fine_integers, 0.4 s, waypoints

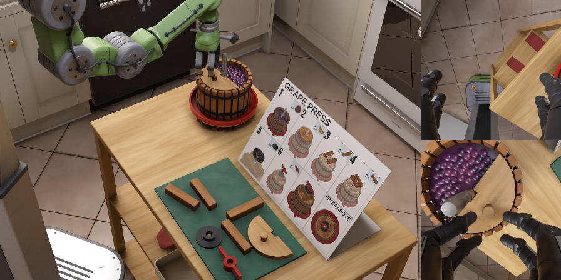R 508 -392 192, -1 -1 -100, -98 -18 2, 34, tips 18 -26 146, 18 24 146, -18 21 146, -18 -21 146. L 619 -55 282, 0 0 -100, 0 -100 0, 126, tips 18 74 147, 18 -74 147, -18 -74 147, -18 74 147. Base. Camera -827 -943 1328, 66 27 -71, 38 -92 1
50817,-39193,19233,24046,-19940,-63,3367,1847,-2558,14644,1842,2409,14631,-1842,2125,14633,-1842,-2078,14606,61942,-5453,28233,-31402,-8,37,12610,1842,7401,14657,1842,-7408,14653,-1842,-7408,14653,-1842,7409,14653,0,0,0

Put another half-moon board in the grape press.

49523,-40173,23856,19834,-24154,-88,2841,1847,-2292,14648,1842,2191,14618,-1842,2185,14671,-1842,-2068,14577,61916,-5449,28245,-31398,-8,36,12610,1842,7402,14656,1842,-7410,14652,-1842,-7410,14652,-1842,7410,14652,9,-11,-1
